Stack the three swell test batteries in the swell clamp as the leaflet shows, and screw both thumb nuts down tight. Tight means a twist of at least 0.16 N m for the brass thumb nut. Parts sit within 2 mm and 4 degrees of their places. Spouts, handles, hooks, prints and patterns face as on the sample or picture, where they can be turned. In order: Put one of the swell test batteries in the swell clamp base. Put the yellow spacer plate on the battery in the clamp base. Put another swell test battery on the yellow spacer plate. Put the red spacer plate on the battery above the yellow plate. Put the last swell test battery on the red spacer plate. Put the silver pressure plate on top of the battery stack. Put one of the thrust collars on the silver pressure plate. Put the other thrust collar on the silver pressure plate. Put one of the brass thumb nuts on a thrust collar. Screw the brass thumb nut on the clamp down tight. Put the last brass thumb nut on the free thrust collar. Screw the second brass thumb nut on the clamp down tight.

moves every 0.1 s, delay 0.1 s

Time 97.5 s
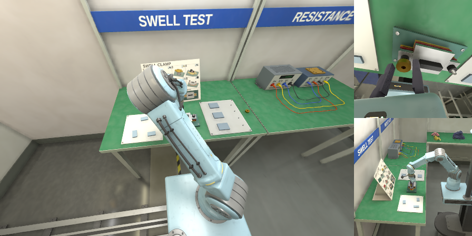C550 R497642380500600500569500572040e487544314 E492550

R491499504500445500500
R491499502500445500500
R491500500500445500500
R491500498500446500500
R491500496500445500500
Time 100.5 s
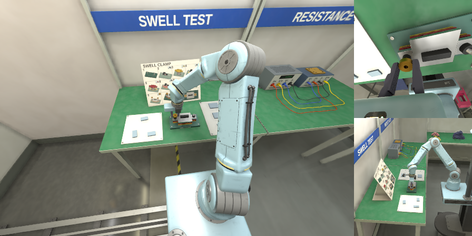C550 R498642377501600500599499513027e540538331 E492550

hold
hold
R500500498500513500500
R500500496500527500500
R499500495500540500500
R498500494499550500500
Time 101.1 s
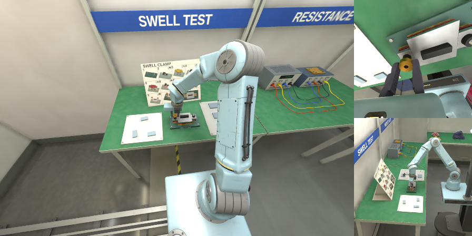C550 R498642376500600500600500493027e538537330 E492550

R496500494499554500500
R495500495500556500500
R494500496500556500500
R493500497500556500500
R493500498500555499500
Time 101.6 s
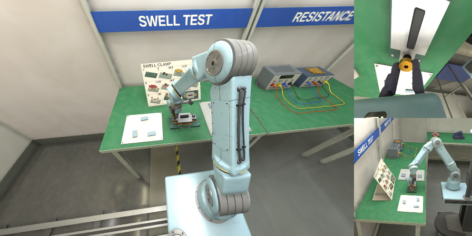C550 R496642373500600500539500408027e528534325 E492550

R492500500500555499500
R492500501500555500500
R493500502500555500500e478501494
R494500504500555500500
R494500505500555500500
